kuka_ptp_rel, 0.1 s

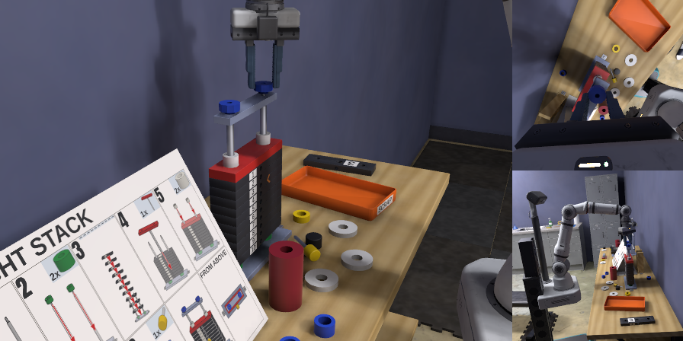R joints 17 11 88 1 80 -125, 532 -140 1144, 1 1 -100, -95 -32 -1, 31. Torso joints 439. Camera 347 801 1378, 19 -90 -39, -98 -21 0

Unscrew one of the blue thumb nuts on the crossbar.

PTP_REL {A1 -0.16, A2 0.07, A3 -0.09, A4 -0.12, A5 0.07, A6 -11.23}
GRIP(0.0)
